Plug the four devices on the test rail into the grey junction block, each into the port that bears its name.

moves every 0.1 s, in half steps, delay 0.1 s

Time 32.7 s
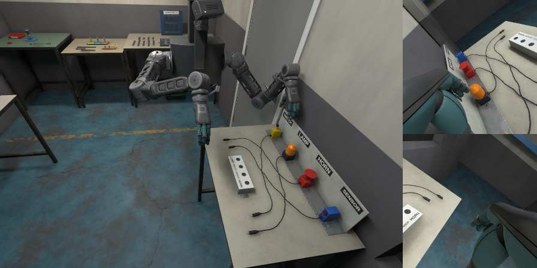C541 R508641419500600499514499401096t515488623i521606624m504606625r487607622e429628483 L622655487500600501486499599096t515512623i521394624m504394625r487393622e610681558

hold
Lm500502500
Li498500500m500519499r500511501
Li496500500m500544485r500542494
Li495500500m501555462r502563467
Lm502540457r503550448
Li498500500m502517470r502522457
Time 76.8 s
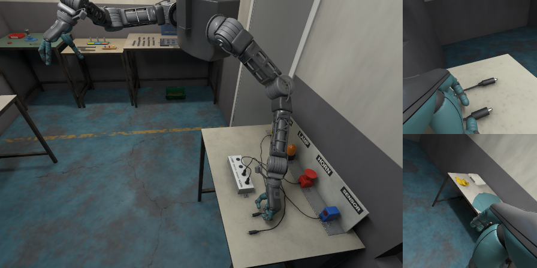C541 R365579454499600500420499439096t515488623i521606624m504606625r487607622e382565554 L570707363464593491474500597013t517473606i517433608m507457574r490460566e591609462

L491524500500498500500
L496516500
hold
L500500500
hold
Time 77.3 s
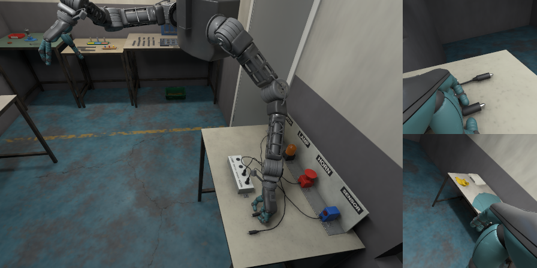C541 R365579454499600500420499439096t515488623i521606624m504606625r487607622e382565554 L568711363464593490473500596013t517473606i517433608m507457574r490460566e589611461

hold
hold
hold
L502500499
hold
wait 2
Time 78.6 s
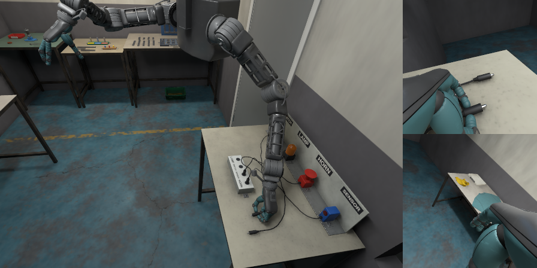C541 R365579454499600500420499439096t515488623i521606624m504606625r487607622e382565554 L568711363464593490473500596004t517468606i519441608m507457574r490460566e589611461

Lt500501500i500501500
Lt501491495i502509494m500500499r500500498
Lt502481489i504517488m500500497r500500497
Lt504474483i505522482r500500497
L499496498t504476485i505522484m500500497r500500497
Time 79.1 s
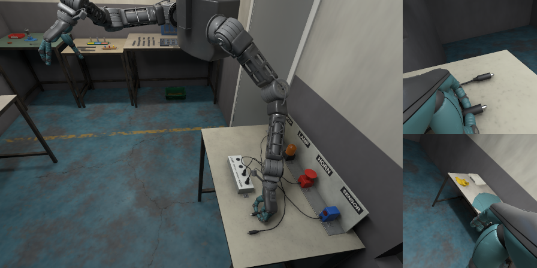C541 R365579454499600500420499439096t515488623i521606624m504606625r487607622e382565554 L568711363464593490473500596001t518465605i519443607m507456571r490460563e589611461

L502478499499500498500t503475484i505524483m500500497r500500497
L504456503500502496500m500500497r500500497
L507432505501506484500i506524482m500500497r500500497
L509414504500508470500
L509406504500508462500i506524481m500500497r500499497
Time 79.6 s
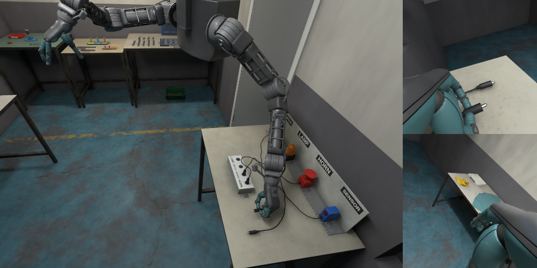C541 R365579454499600500420499439096t515488623i521606624m504606625r487607622e382565554 L570699364473596491476502597000t518465606i518443608m507456567r490459559e592611470

L508408511501510459500
L504412521501510459500m500500497
L498418530501510459500m500499498r500499499e526474529
L488426547501510459500
L482436557501510459500e512492541
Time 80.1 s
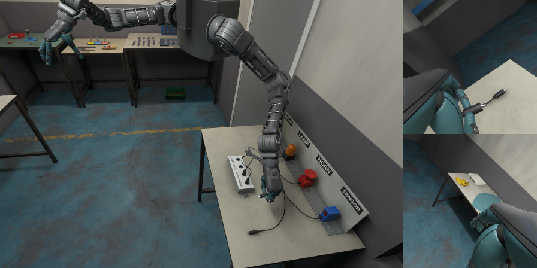C541 R365579454499600500420499439096t515488623i521606624m504606625r487607622e382565554 L572677370508599492486509599000t518465606i518443608m507456563r490458556e598606479

L475450569502510461500e498510553
L470466577502510461500e493514551
L468478582501510459500e484522556
L466488583501510459500e482522552
L462496583502510461500
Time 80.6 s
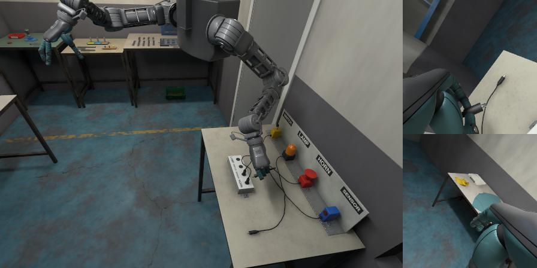C541 R365579454499600500420499439096t515488623i521606624m504606625r487607622e382565554 L566667388541591490498511599000t518465606i518443608m507455563r490458556e596610492

L462500583501510459500
L462502583501510459500
L463504585501510459500e494502514
L464508582501508459500e495504507
L466514581501508459500
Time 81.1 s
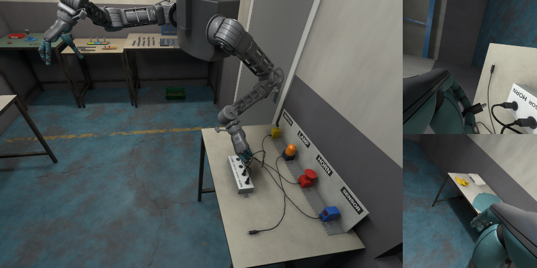C541 R365579454499600500420499439096t515488623i521606624m504606625r487607622e382565554 L558667409569571486511509599000t518465606i518443608m507455563r490458556e594611498

L468532573502508461500
L474550563502510461500
L490568537501510459500
L505578513502510461500
L527572495501506468500e481524472
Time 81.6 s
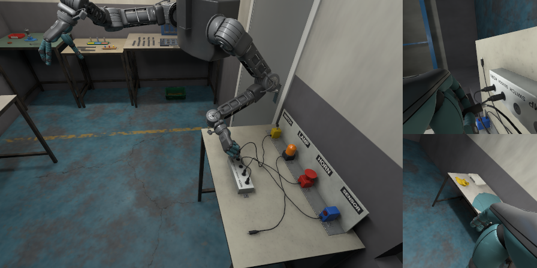C541 R365579454499600500420499439096t515488623i521606624m504606625r487607622e382565554 L554679422588543480521503598000t518465606i518443608m507455563r490458556e588618497

L539556489501504479500
L532532492501502488500
L513512495
hold
hold
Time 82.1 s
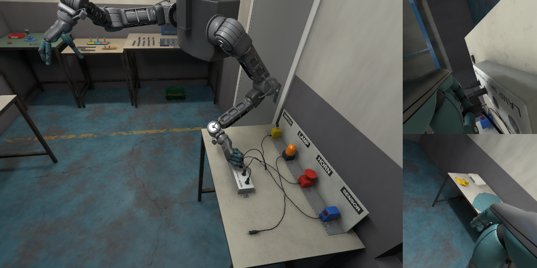C541 R365579454499600500420499439096t515488623i521606624m504606625r487607622e382565554 L559686420591534478524500597000t518465606i518443608m507455563r490458556e587619494

hold
L501506502499500498500
L501510502
L504514503500500496500
L503514501500500496500
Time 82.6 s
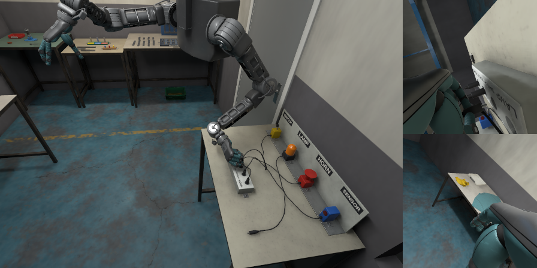C541 R365579454499600500420499439096t515488623i521606624m504606625r487607622e382565554 L560688420592533478524500597000t518465606i518443608m507455563r490458556e586620493

L503514501
L500512500
L500508500
L501508502
L500508504
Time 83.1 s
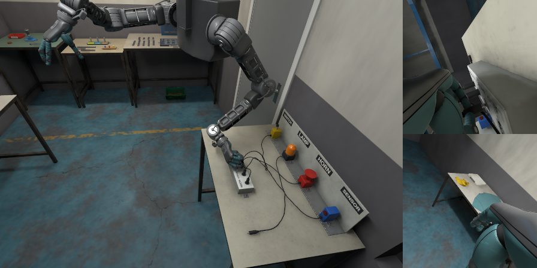C541 R365579454499600500420499439096t515488623i521606624m504606625r487607622e382565554 L560690420592531478524500597000t518465606i518443608m507455563r490458556e585621493

L500510504i506524480r500499499
hold
hold
hold
L502508508
L503514510
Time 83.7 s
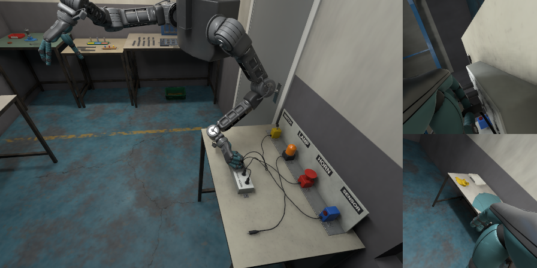C541 R365579453499600500420499439096t515488623i521606624m504606625r487607622e382565554 L560691420592531477524500597000t517465606i518443608m507455563r490457555e585622493

L502516512
L503518514
L504520516
L504520516
L503520519t504477485
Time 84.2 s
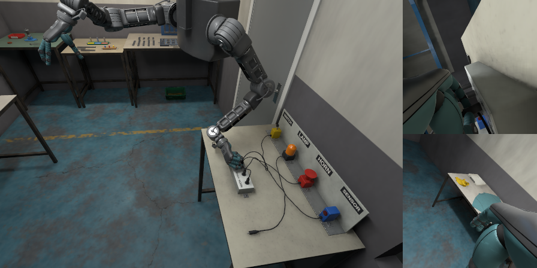C541 R365579453499600499420499439096t515488623i521606624m504606625r487607622e382565554 L560693421592531477524502597000t517464605i518442608m507455563r490457555e584622494

L504522521t505477484i506525481
L504516516
L504512512
L503506505
L501502502
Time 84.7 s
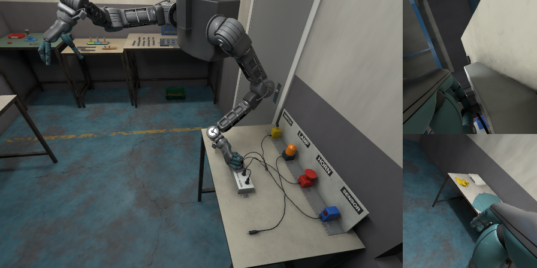C541 R365579453499600500420499439096t515488623i521606624m504606625r487607622e382565554 L560693421592532477524501597000t516463605i518442608m507455563r490457555e584622494

hold
hold
hold
L501502502t502487493i503514492
L502500499t499500500i500501500
Lt500502500i500498500
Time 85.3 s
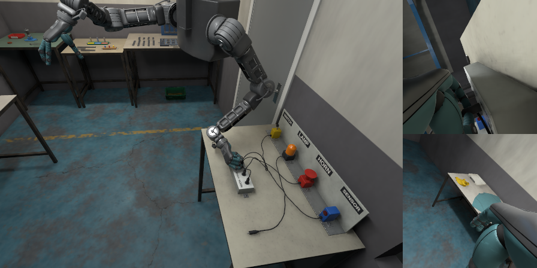C541 R365579454499600500420499439096t515488623i521606624m504606625r487607622e382565554 L560693421592532478524500597001t516465606i518442608m507455563r490457555e584622493

L498498501t500504502i499496500
L480494506t500509501i499492499m500501503r500501503
L458486511t501510501i499492499m500500506r500501505
L447458512499498512500t501504499i500495499m500501507r500501505
L455432508501496524500i500499500m499500506r500501505
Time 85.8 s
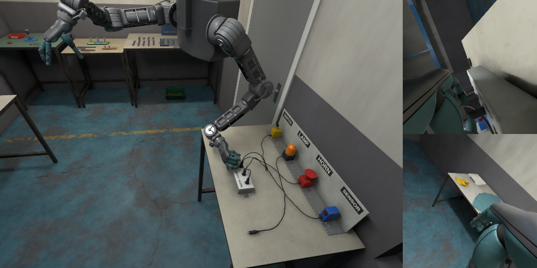C541 R365579454499600500420499439096t515488623i521606624m504606625r487607622e382565554 L553689422592534478523501597015t517475607i517432607m507456569r490458560e582624494

L471418492501494533500i500501500m499500505r500501505e528476510
L482424473501494536500t500499500r500501504e526476502
L492440446501492538500m500500502r500501503e519484493
L502460427501492538500e511492486
L508478415500492538500e505498479
